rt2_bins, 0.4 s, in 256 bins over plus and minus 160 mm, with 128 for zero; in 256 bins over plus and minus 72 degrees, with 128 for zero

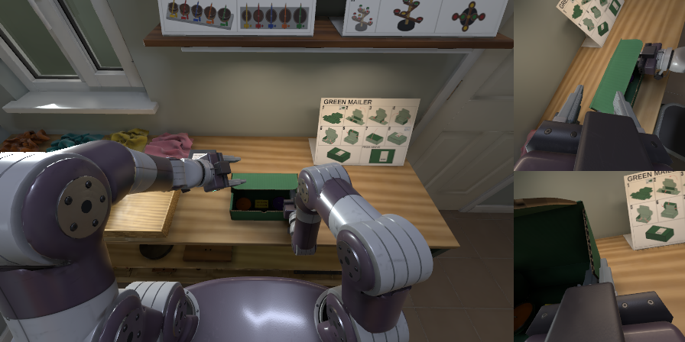R 478 -139 102, 100 1 -10, 1 -100 1, 6. L 423 58 266, 55 -58 -60, -82 -25 -51, 58. Base. Head 0 50. Camera 18 0 748, 64 0 -77, 0 -100 0

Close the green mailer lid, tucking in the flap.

0 128 128 128 128 128 128 255 127 77 128 142 129 111 97 128 128 128 128 128
